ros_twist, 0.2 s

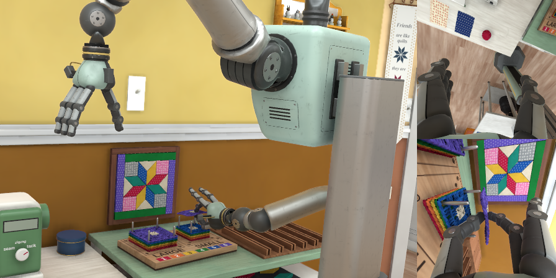R 537 -192 120, 97 -19 -18, 18 -3 98, 1, tips 0 -11 144, 23 84 143, 0 7 146, -23 79 145. L 341 445 484, 0 0 -100, 0 -100 0, 126, tips 0 76 145, 23 -74 147, 0 -74 147, -23 -74 147. Base. Camera -561 1167 635, 61 -78 -14, -77 -63 8

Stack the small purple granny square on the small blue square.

right_twist: {linear: {x: -0.001, y: -0.002, z: -0.025}, angular: {x: -0.01, y: 0.11, z: 0.00}}
right_gripper: {position: 0.000}
right_thumb: {thumb_x: 0.000, thumb_y: 0.000, thumb_z: 0.000}
right_index: {index_x: 0.000, index_y: 0.000, index_z: 0.000}
right_middle: {middle_x: 0.000, middle_y: 0.000, middle_z: 0.000}
right_ring: {ring_x: 0.000, ring_y: 0.000, ring_z: 0.000}
left_twist: {linear: {x: 0.000, y: 0.000, z: 0.000}, angular: {x: 0.00, y: 0.00, z: 0.00}}
left_gripper: {position: 0.126}
left_thumb: {thumb_x: 0.000, thumb_y: 0.000, thumb_z: 0.000}
left_index: {index_x: 0.000, index_y: 0.000, index_z: 0.000}
left_middle: {middle_x: 0.000, middle_y: 0.000, middle_z: 0.000}
left_ring: {ring_x: 0.000, ring_y: 0.000, ring_z: 0.000}
cmd_vel: {linear: {x: 0.000, y: 0.000}, angular: {z: 0.00}}
